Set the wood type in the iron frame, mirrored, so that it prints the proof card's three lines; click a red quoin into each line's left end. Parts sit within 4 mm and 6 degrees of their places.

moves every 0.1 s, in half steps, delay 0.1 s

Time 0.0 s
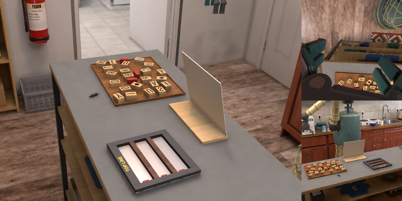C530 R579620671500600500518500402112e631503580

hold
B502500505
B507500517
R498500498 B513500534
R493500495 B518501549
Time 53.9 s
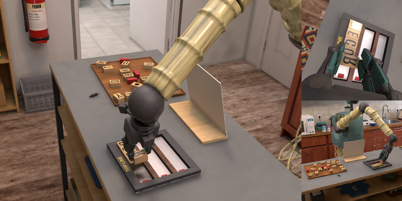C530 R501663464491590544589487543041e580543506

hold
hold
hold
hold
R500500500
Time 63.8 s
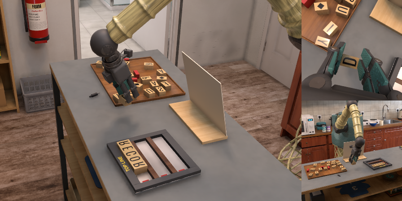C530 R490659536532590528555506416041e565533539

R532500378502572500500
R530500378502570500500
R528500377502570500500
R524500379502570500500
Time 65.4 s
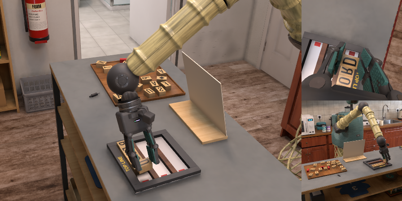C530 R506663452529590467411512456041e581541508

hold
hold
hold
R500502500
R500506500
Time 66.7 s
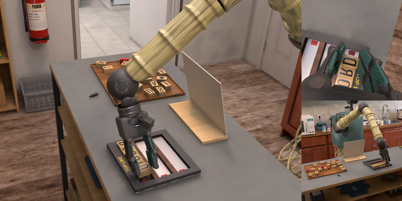C530 R506668452529590467411512456041e579543508

R498502498497500506500
R502506502493500513500
R502508504493500515500
R503510506495500513500
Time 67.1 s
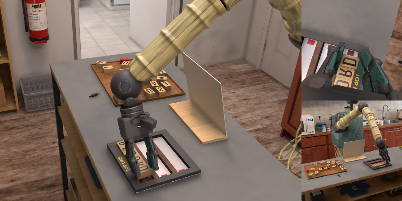C530 R506669452523590464411505456041e579542508

R503510506497500508500
R501506506
R500504504500500500510
R500502502500500500504
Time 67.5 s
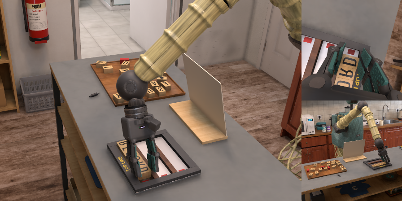C530 R507671453519590462410500455041e580540510

hold
hold
hold
hold
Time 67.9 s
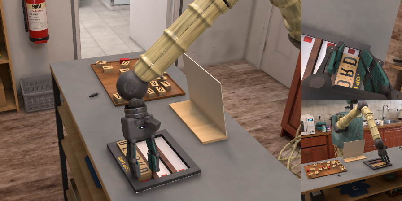C530 R507671454519590462410500456045e580540510

hold
hold
R502486498
R502472502500498500500
R504462516500492500500
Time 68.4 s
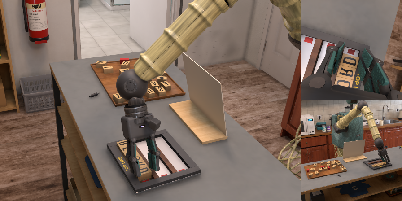C530 R507669453519590462411500455045e580539510

R506464536500482500506
R508470563500468500500e495474533
R513482589500456500500
R519492611502446498500
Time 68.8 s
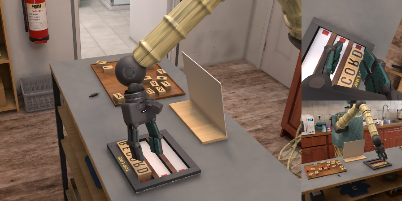C530 R508662464525591466420499440051e581534515

R520496623502438498500
R519500629500436498500
R517500629500436500500e481484550
R517500631502434500500
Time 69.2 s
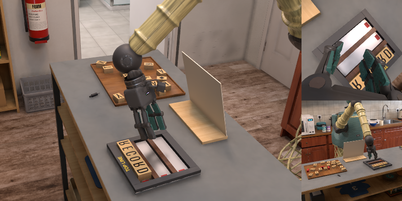C530 R512662490537590479454499411051e576529528

R517500629504434500500
R515500629502436500500
R513500631502436500500
R513500631502436500500
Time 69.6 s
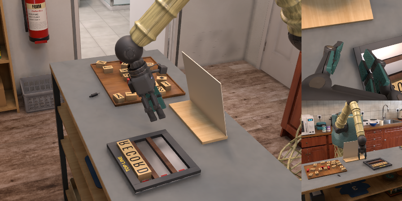C530 R515661518542591499500499400051e574525539

R513498629502436500500
R513498629502434500500
R511500630502434500500
R509500630504436500500
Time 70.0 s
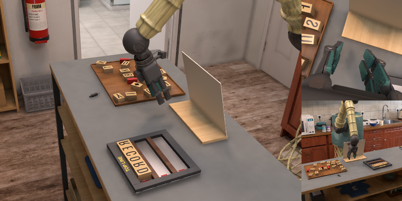C530 R518661547538591519546499411051e574519550

R507500628502436502500
R506498626502436502500
R508498626502436500500
R506500626502436500500
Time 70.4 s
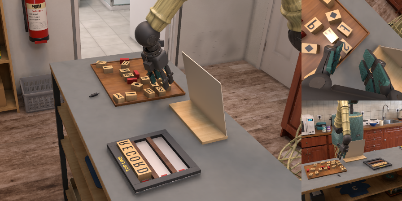C530 R520661574525591534581500442051e577514562

R506506624502436502500
R505510612502442502500
R505512594502450502500
R502514566502464500500
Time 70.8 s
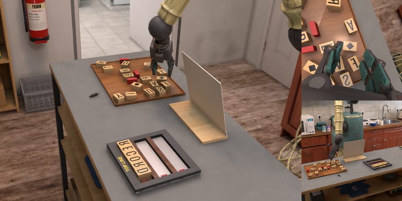C530 R521663600507591542598500482051e580509573

R502514540500478500500
R500508518500488502500
hold
R502498500502500500500
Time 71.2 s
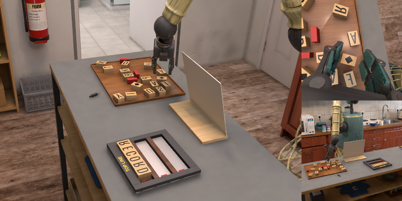C530 R521666608501591542600500497051e580509577

hold
hold
hold
R500500498
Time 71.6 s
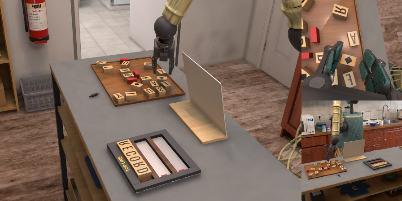C530 R521665608501590543600500497051e580509576

hold
R500502498
hold
hold
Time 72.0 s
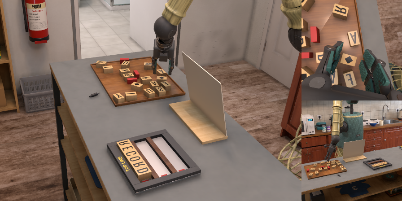C530 R521666607501590543600500497051e580509576

hold
R500510500
R500520500
R500524500
R500520500
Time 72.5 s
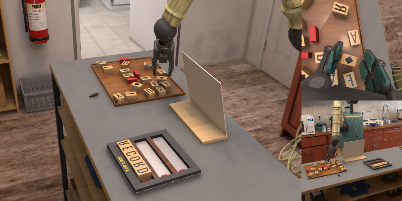C530 R521668607501590543600500497051e578511575

R500516500
R502512500
R502508498
hold
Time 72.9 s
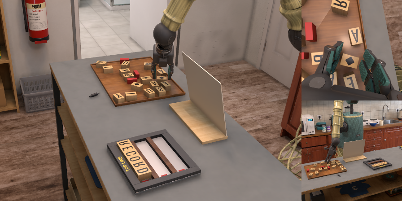C530 R521672607501590543600500497051e575513573

R500498500
R500498500500500502480
hold
R500498500500500500500
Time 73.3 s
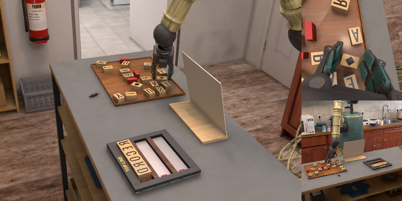C530 R521672607501590543600501497049e575513573

R500498500
hold
hold
hold
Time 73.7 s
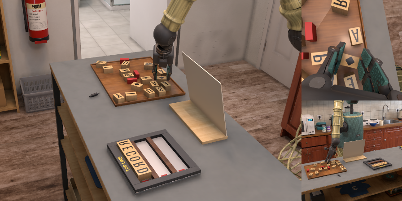C530 R521672607501590543600501497041e575513573

hold
hold
R502498500
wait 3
R500482500
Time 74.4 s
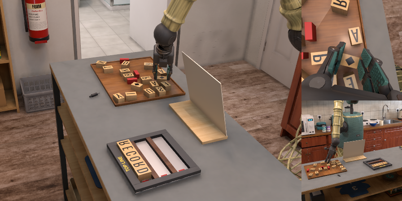C530 R521672607501590543600501497041e575513573

R500462498
R494450484500498500500
R487450465500496502500
R476462436500492502500
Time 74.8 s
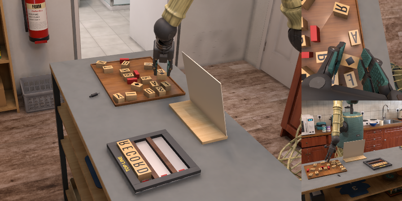C530 R521665606500591542600501498041e580509575

R467474409500488502500
R463486391500486502500
R464496379500484504500
R470500374498484504500
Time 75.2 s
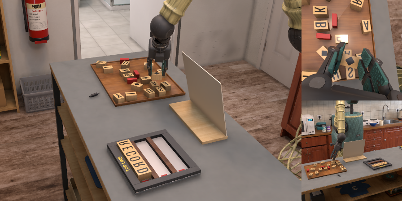C530 R514659588496590543600502505041e583507568

R477500372498484504500
R481500373498484504500
R487500373498484504500
R489500370496484504500
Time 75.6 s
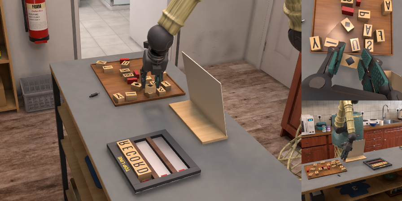C530 R508659561488590542598505517041e584510553

R493500370496484504500
R495500370498484504500
R495500370498484504500
R495502370496484504500
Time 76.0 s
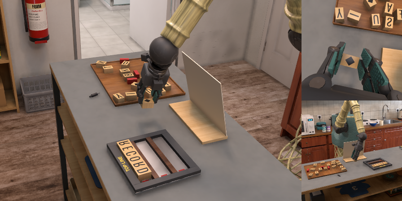C530 R506659533480590539595508529041e587514539

R494504374496484504500
R491508386498484504500
R490514402498486504500
R491516431498492502500
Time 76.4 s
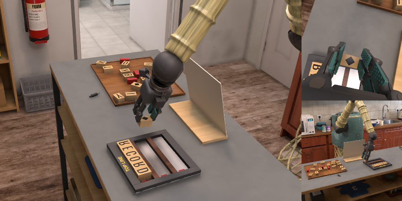C530 R505660505473589536591511540041e588519527

R494514458498496500500
R496508484498498500500
hold
R500498500
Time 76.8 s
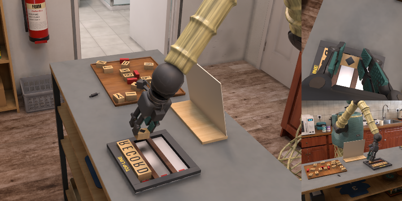C530 R503663495471590534589512544041e587523521

hold
hold
hold
R500500502
hold
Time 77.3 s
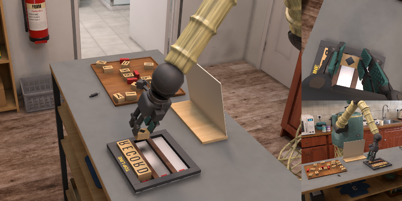C530 R503663495471590534589512544041e587523521

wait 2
R500502500
R500506500
R500510500
R500510500
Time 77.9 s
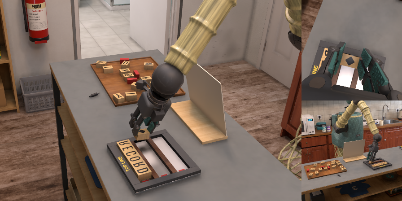C530 R503664495471590534589512544041e587524521

R502510500
R502510498
R500510500
R500510500
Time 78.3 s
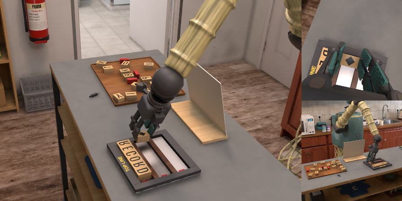C530 R503666495471590534589512544041e586525520

R504508502
R506504503
R504502502502500496500
R500506498507500489500
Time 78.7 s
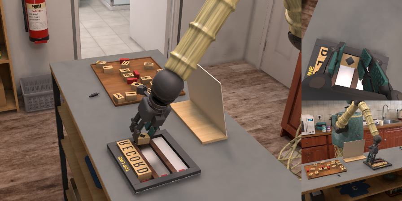C530 R504668495471590534589512544041e586526519

R496510498509500485500
R496510500507500485500
R496508502
R496508504502500496500
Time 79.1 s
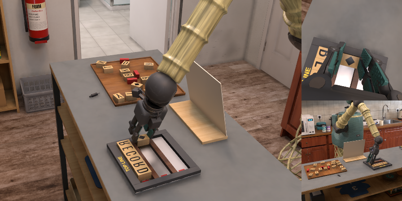C530 R503670495479590538590502544041e580529522

R498506502500500498510
R498502502500500500504
R500500500
hold
